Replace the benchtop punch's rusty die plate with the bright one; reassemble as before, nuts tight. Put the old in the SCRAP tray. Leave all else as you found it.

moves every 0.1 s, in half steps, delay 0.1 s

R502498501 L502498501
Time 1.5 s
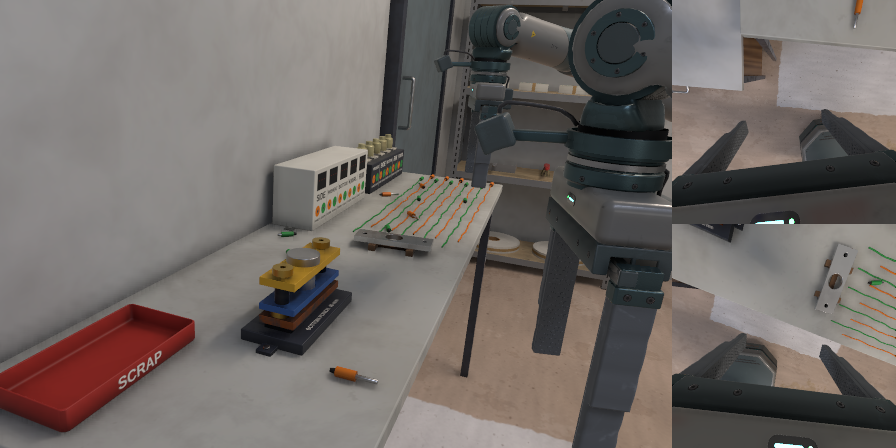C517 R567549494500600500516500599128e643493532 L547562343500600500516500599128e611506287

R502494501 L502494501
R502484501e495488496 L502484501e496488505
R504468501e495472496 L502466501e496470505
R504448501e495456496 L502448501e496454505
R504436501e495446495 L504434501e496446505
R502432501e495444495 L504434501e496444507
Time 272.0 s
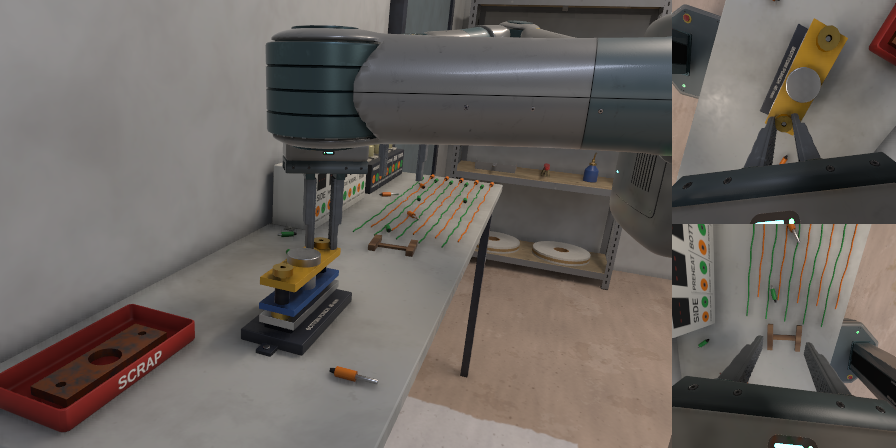C517 R539559539500600500592500462072e609482586 L496573457500600500402500480027e496505371

L501498498500372500500e500504506
L501498498500358500500
L502498499500354500500
L502498499500352500500
L502498499500352500500e500504506
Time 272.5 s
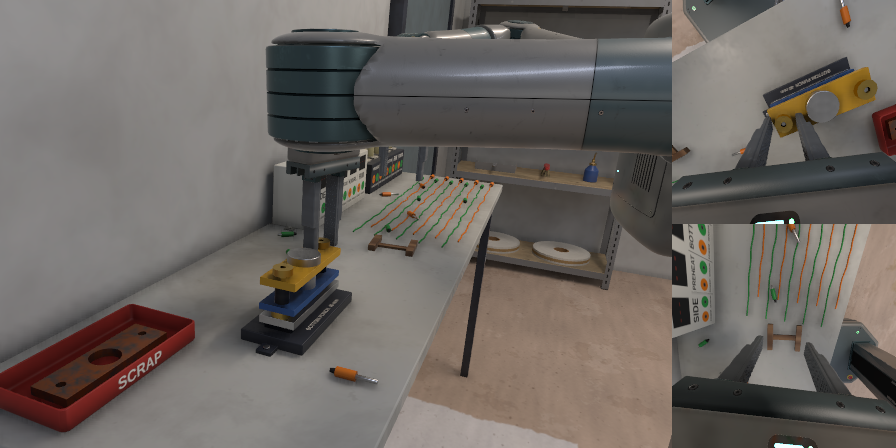C517 R539559539500600500592500462072e609482586 L496573456500600500447500415041e496506371

L501498498500352500500
L501498496499350502500
L501498496499350502500
L503498497500352500500e500506506
L502498499500356500500
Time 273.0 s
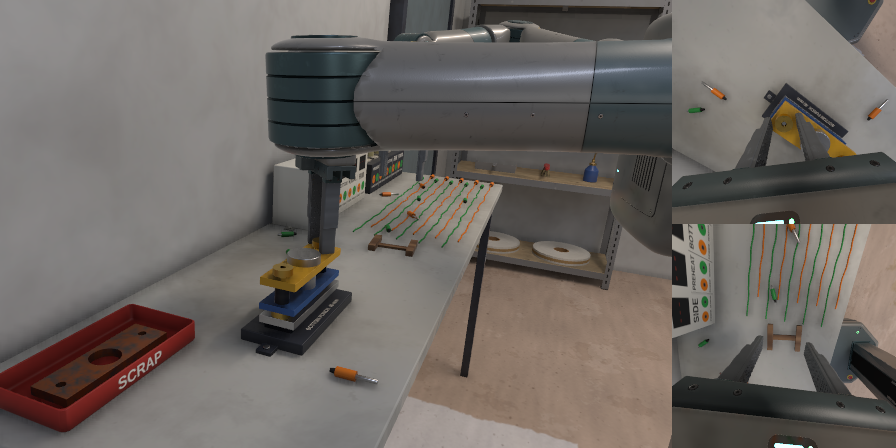C517 R539559539500600500592500462072e609482586 L496573456500600500549500413041e496507371

L502498499500408500500
L502498499500490500460
L502498499500556500500
L501498498500580500500
L501498496500580500500e500496500
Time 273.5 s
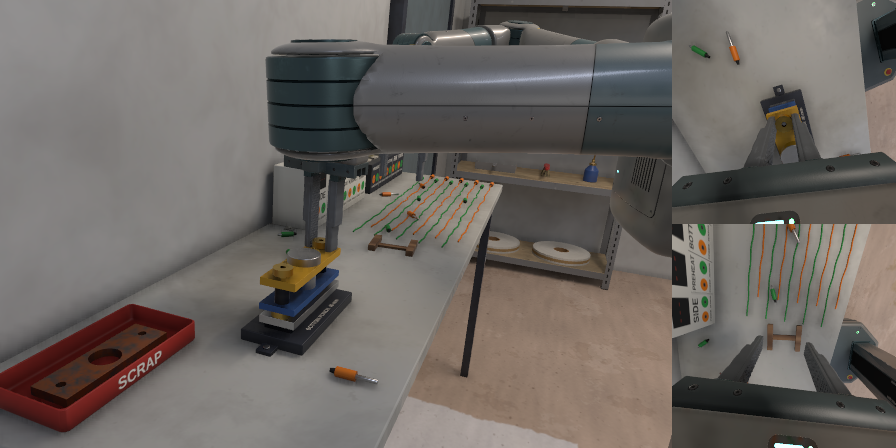C517 R539559539500600500592500462072e609482586 L496573456500600500583500444027e496507371

L501498498500578500500
L501498498500568500500
L501498498500496500500
hold
hold
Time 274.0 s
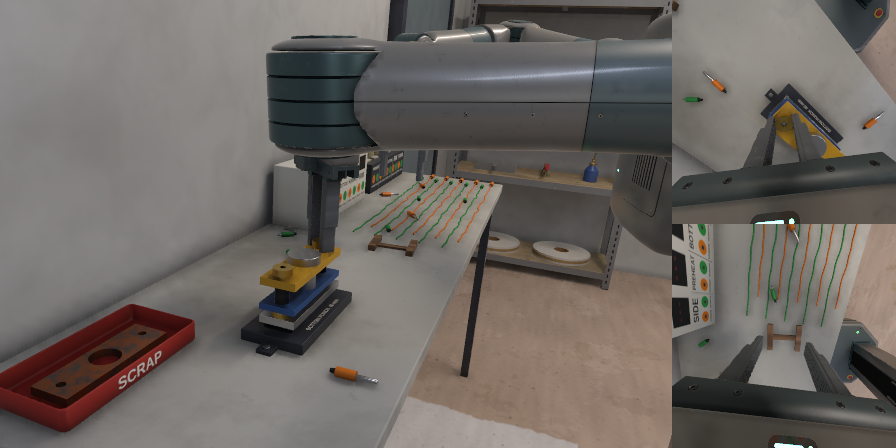C517 R539559539500600500592500462072e609482586 L496573456500600500551500414028e496507371

L502498499
hold
L502498499500498500517
hold
hold
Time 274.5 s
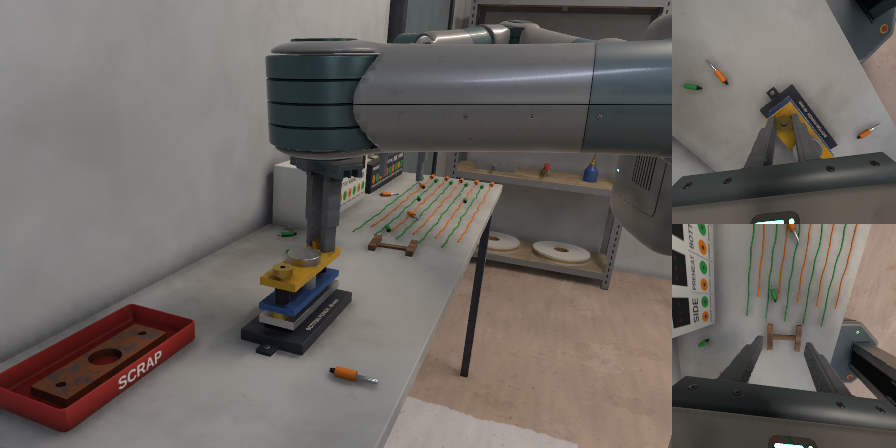C517 R539559539500600500592500462072e609482586 L496573456500600500561500421027e496507371

hold
hold
L501482496
L501462496
L505432497
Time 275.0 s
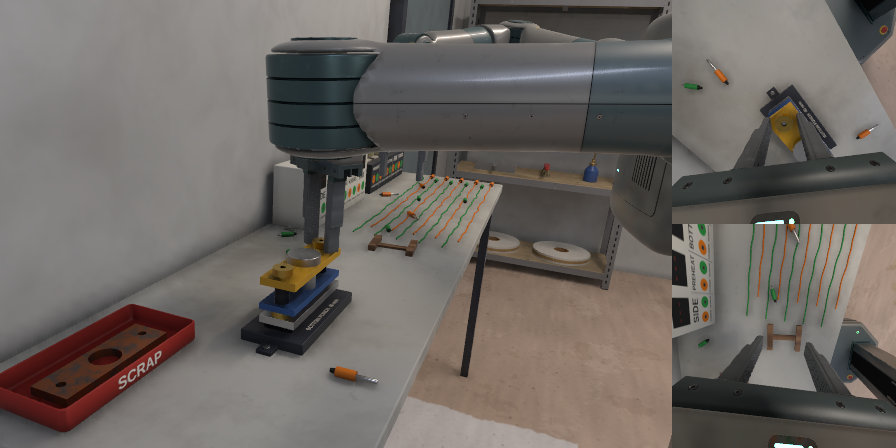C517 R539559539500600500592500462072e609482586 L496572456500600499562500421044e496507372

L511412497502500501513
L532406490
L556414484500500500524e501446496
L581438477
L599464473500500500508
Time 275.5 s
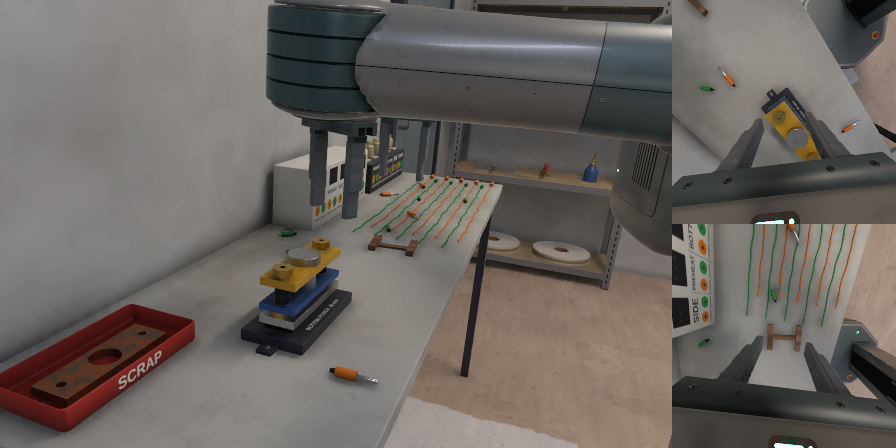C517 R539559539500600500592500462072e609482586 L502556455500600500562500421073e496498371

L594486474
L579496478
L550500485
hold
hold
